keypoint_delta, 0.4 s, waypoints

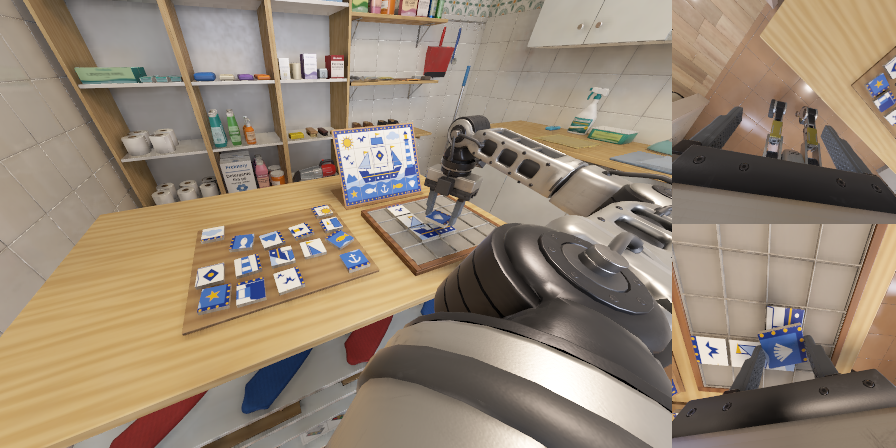R 276 325 493, -1 100 -1, 66 0 -75, 54. L -354 145 7, 0 100 0, 62 0 79, 110. Base. Head -52 36. Camera 391, 0 58 81, 100 0 0

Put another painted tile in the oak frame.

R613507497521500504482500499 L500500500
